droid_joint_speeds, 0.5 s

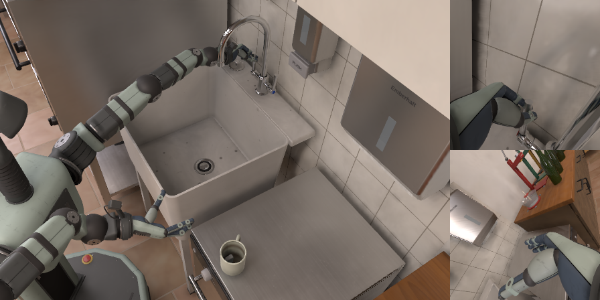R joints 146 23 73 132 50 34 104, 453 60 1078, 42 91 -1, 83 -39 -40, 81, tips 13 -10 103, 18 89 104, 3 90 105, -11 90 102. L joints 123 52 -52 32 -22 -3 93, 500 840 974, 89 15 -44, 17 -99 1, 0, tips 13 -30 105, 14 -47 107, 5 -37 63, -9 -34 55. Torso joints 571. Camera 697 -438 1941, -15 63 -76, 97 25 1

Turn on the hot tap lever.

[0.01, 0.00, 0.00, 0.01, 0.00, 0.00, 0.01, 0.00, 0.000, 0.000, 0.000, 0.000, 0.000, 0.000, 0.000, 0.000, 0.000, 0.000, 0.000, 0.000, 0.02, -0.01, -0.01, 0.02, 0.00, 0.01, 0.00, 1.00, 0.008, -0.057, -0.033, 0.013, 0.055, -0.036, 0.000, 0.000, -0.010, 0.000, 0.001, -0.009, 0.000]
